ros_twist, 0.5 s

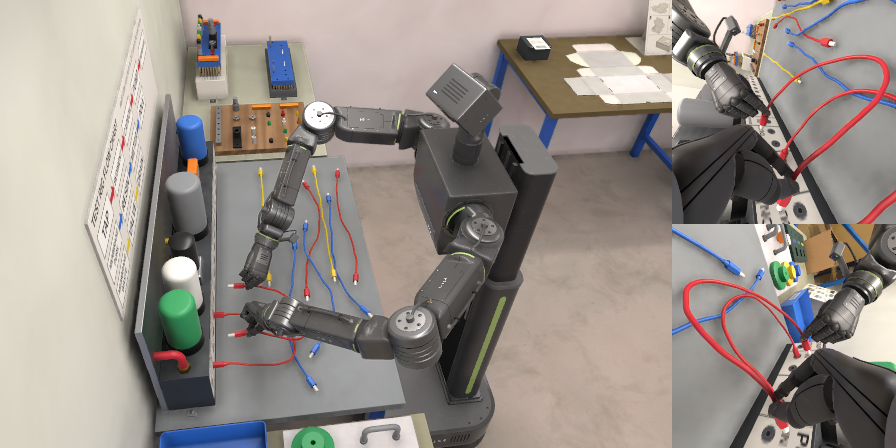R 600 56 115, 55 -5 -84, 6 100 -2, 0, tips 14 32 105, 16 47 107, 5 38 53, -9 36 47, -18 35 43. L 599 205 116, 54 6 -84, -8 100 2, 0, tips 12 -31 105, 14 -46 106, 5 -38 52, -8 -36 47, -18 -35 43. Base. Camera 549 1044 1279, -13 -71 -69, -99 14 4

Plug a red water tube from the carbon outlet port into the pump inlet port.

right_twist: {linear: {x: 0.052, y: 0.000, z: -0.070}, angular: {x: 0.00, y: -0.03, z: 0.14}}
right_gripper: {position: 0.000}
right_thumb: {thumb_x: 0.003, thumb_y: 0.022, thumb_z: -0.011}
right_index: {index_x: 0.003, index_y: -0.020, index_z: -0.012}
right_middle: {middle_x: 0.000, middle_y: 0.000, middle_z: 0.000}
right_ring: {ring_x: 0.000, ring_y: 0.000, ring_z: 0.000}
right_little: {little_x: 0.000, little_y: 0.000, little_z: 0.000}
left_twist: {linear: {x: 0.050, y: 0.001, z: -0.070}, angular: {x: 0.00, y: 0.04, z: -0.16}}
left_gripper: {position: 0.000}
left_thumb: {thumb_x: 0.003, thumb_y: -0.017, thumb_z: -0.009}
left_index: {index_x: 0.004, index_y: 0.017, index_z: -0.011}
left_middle: {middle_x: 0.000, middle_y: 0.000, middle_z: 0.000}
left_ring: {ring_x: 0.000, ring_y: 0.000, ring_z: 0.000}
left_little: {little_x: 0.000, little_y: 0.000, little_z: 0.000}
cmd_vel: {linear: {x: 0.000, y: 0.000}, angular: {z: 0.000}}
